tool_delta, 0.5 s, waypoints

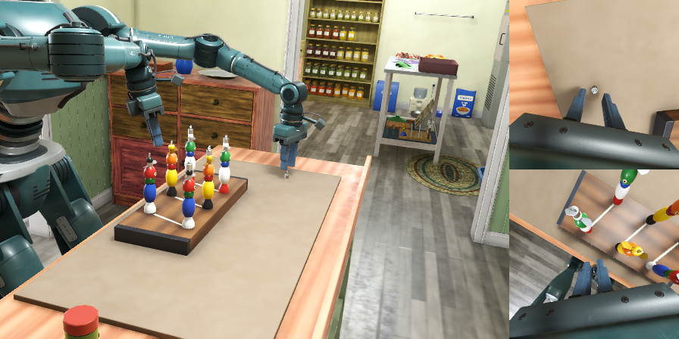R -216 343 1159, 23 97 11, 44 0 -90, 11. L 125 453 1365, 0 100 0, -60 0 -80, 30. Base. Camera 508, 2 33 94, 100 -6 0

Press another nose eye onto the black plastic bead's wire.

R491569433516500437489 L500500500 B500500500
